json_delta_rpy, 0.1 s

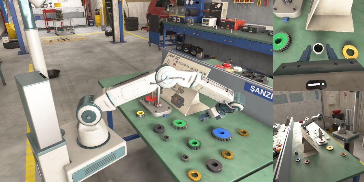R 610 -261 31, 6 70 -71, 100 -8 1, 46. Base. Camera -276 -767 644, 56 70 -43, 77 -63 -2

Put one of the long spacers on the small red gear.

{"arm": {"position": {"x": 0.1, "y": 0.0, "z": -0.5}}}
